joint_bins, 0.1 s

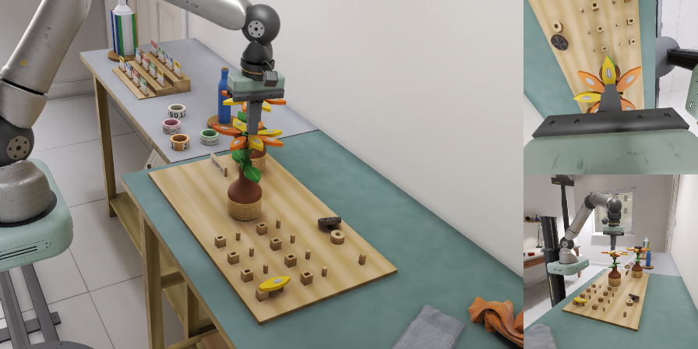R joints -22 32 -61 93 27 74 54, 513 -183 250, -4 -1 -100, -99 13 4, 0. Torso joints 468. Base. Camera -49 -1157 816, 44 73 -52, 87 -49 5

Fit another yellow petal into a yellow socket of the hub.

128 129 129 129 129 127 128 0 128 128 128 128
